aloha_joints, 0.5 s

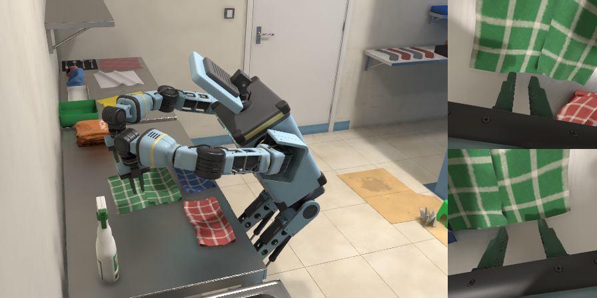R joints 136 3 -101 48 111 -99 -54, 612 -58 978, -13 -3 -99, 98 13 -14, 46. L joints 138 26 -101 71 -68 97 -40, 589 177 978, -13 -1 -99, -98 -11 14, 20. Torso joints 351. Base. Camera 737 1601 1887, -28 -84 -46, -95 30 3
[2.409, 0.450, -1.769, 1.232, -1.194, 1.686, -0.692, 0.18, 2.365, 0.058, -1.755, 0.834, 1.943, -1.736, -0.934, 0.42, 0.351, 0.000, 0.000, 0.000]

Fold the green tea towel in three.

[2.449, 0.458, -1.765, 1.244, -1.270, 1.634, -0.694, 0.42, 2.402, 0.072, -1.741, 0.874, 1.886, -1.657, -0.910, 0.42, 0.351, 0.000, 0.000, 0.000]
